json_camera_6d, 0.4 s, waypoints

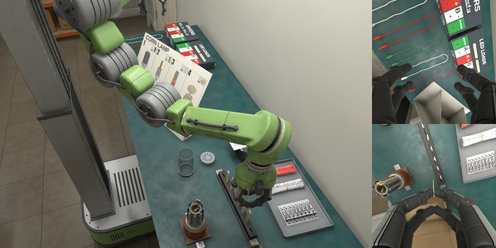R 166 194 737, 2 70 72, 100 -1 -2, 0, tips 18 -6 146, 18 6 146, -18 5 145, -18 -5 145. L -159 -562 1401, 10 72 69, 99 -1 -13, 80, tips 18 48 147, 18 -48 147, -18 -48 147, -18 48 147. Base. Camera 1656, -1 -69 -72
{"right": {"position": [0.166, 0.194, 0.737], "rotation": [0.002, -0.719, 0.695, 1.000, -0.013, -0.017], "gripper": 0.000, "thumb": [0.018, -0.006, 0.146], "index": [0.018, 0.006, 0.146], "middle": [-0.018, 0.005, 0.145], "ring": [-0.018, -0.005, 0.145]}, "left": {"position": [-0.159, -0.562, 1.401], "rotation": [0.085, -0.697, 0.712, 0.991, -0.013, -0.131], "gripper": 0.080, "thumb": [0.018, 0.048, 0.147], "index": [0.018, -0.048, 0.147], "middle": [-0.018, -0.048, 0.147], "ring": [-0.018, 0.048, 0.147]}, "base": [0.000, 0.000, 0.000]}

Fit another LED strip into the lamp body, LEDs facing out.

{"right": {"position": [0.058, 0.152, 0.733], "rotation": [0.743, -0.488, 0.458, 0.669, 0.528, -0.523], "gripper": 0.000, "thumb": [0.018, 0.009, 0.138], "index": [0.018, -0.016, 0.133], "middle": [-0.018, -0.016, 0.133], "ring": [-0.018, 0.016, 0.133]}, "left": {"position": [-0.160, -0.562, 1.402], "rotation": [0.085, -0.696, 0.713, 0.991, -0.013, -0.132], "gripper": 0.080, "thumb": [0.018, 0.049, 0.147], "index": [0.018, -0.048, 0.147], "middle": [-0.018, -0.048, 0.147], "ring": [-0.018, 0.048, 0.147]}, "base": [0.000, 0.000, 0.000]}
